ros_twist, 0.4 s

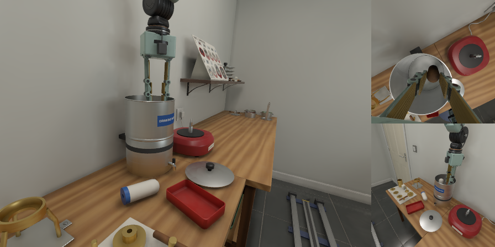R 850 -107 282, 0 0 -100, -59 -80 0, 44. Camera 414 471 372, 44 -86 -25, -88 -47 6

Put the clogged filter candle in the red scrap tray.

twist: {linear: {x: 0.000, y: 0.000, z: 0.010}, angular: {x: 0.00, y: 0.00, z: 0.63}}
gripper: {position: 0.035}
